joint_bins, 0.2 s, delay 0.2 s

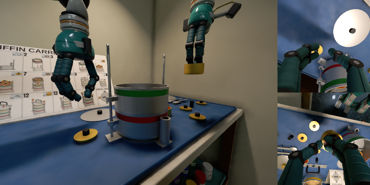R joints 136 97 -95 113 -62 93 106, 416 -311 193, -4 7 -100, -46 88 8, 3, tips 0 -10 145, 12 9 147, -12 9 147. L joints 129 43 -91 92 -70 80 28, 489 11 106, 0 0 -100, 70 -71 0, 20, tips 0 19 146, 12 -18 147, -12 -19 146. Torso joints 413. Base. Head -22 9. Camera 186 -34 151, 92 -36 -16, -37 -93 0

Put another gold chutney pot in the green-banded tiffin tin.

130 103 134 126 135 122 125 0 128 128 128 128 128 128 128 128 128 128 128 128 128 128 128 128 42 128 128 128 128 128 128 128 128 128 128 128 128 128 128 128
